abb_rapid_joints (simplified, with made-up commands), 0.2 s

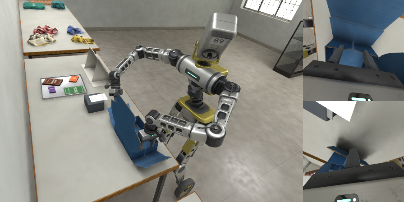R joints 60 70 -82 95 -74 54 -112, 434 -291 66, 13 49 -86, -79 -48 -39, 0. L joints 75 31 -90 93 -104 83 -31, 456 114 86, 1 -1 -100, 100 -6 1, 59. Torso joints 427. Base. Camera 922 635 892, -53 -62 -58, -82 56 14
T_ROB_R: MoveAbsJ [60.2,69.7,-81.9,94.7,-73.9,53.6,-112.4], v10, fine, tool0;
T_ROB_R: g_MoveTo 0.0;
T_ROB_L: MoveAbsJ [74.9,31.3,-89.7,92.8,-103.6,82.5,-31.3], v10, fine, tool0;
T_ROB_L: g_MoveTo 59.3;
Set_torso [427.3];
Set_base [0.0,0.0,0.0];

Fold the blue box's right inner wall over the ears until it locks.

T_ROB_R: MoveAbsJ [63.0,69.2,-81.3,100.1,-79.3,54.9,-110.7], v200, fine, tool0;
T_ROB_L: MoveAbsJ [73.9,30.5,-90.4,90.6,-103.9,81.7,-32.3], v50, fine, tool0;
T_ROB_L: g_MoveTo 60.0;
Set_torso [426.5];
